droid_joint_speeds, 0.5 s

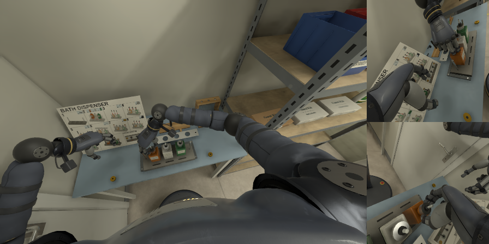R joints 52 13 -75 87 83 -70 -55, 399 83 147, 0 -1 -100, -48 88 -1, 25, tips 14 26 124, 24 67 126, 6 65 125, -10 41 65, -21 39 59. L joints -4 44 5 125 63 -79 -21, 411 274 216, 0 0 -100, -71 71 0, 62, tips 15 -8 125, 24 -85 125, 6 -85 125, -10 -40 66, -21 -39 60. Torso joints 897. Base. Camera 121 -18 738, 56 -13 -82, -23 -97 0

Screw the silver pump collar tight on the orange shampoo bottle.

[-0.46, 0.14, 0.13, 0.69, -1.70, 0.06, 2.41, 0.91, 0.003, 0.014, -0.004, 0.000, -0.011, -0.004, 0.000, -0.010, -0.004, 0.000, 0.000, -0.007, 0.001, 0.000, -0.007, 0.00, 0.00, 0.00, 0.00, 0.00, 0.00, 0.00, 0.36, 0.000, 0.000, 0.000, 0.000, 0.000, 0.000, 0.000, 0.000, 0.000, 0.000, 0.000, 0.000, 0.000, 0.000, 0.000, -0.001, 0.000, 0.000, 0.000]
